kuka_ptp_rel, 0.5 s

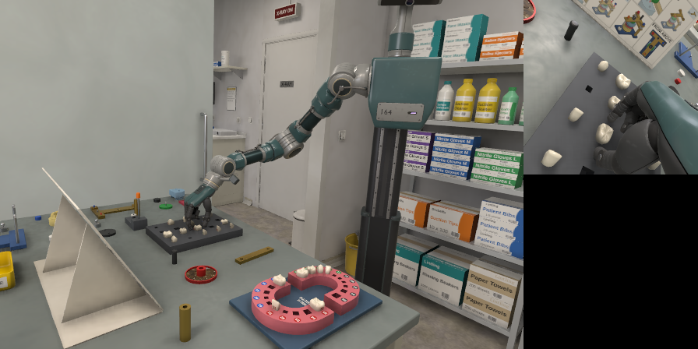R joints -27 37 31 86 43 -43 3, 326 -582 43, 1 -1 -100, 87 -49 1, 23, tips 15 20 124, 15 74 126, 6 44 74, -10 40 66, -22 39 60. Torso joints 906. Base. Camera 1257 -6 459, -92 -34 -21, -36 93 4

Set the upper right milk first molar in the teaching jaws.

PTP_REL {A1 0.09, A2 0.00, A3 -0.11, A4 -0.26, A5 0.07, A6 0.19, A7 -0.14}
GRIP(7.0)
SET_thumb({thumb_x -0.4, thumb_y 11.1, thumb_z 0.0})
SET_index({index_x 1.2, index_y -11.8, index_z -0.5})
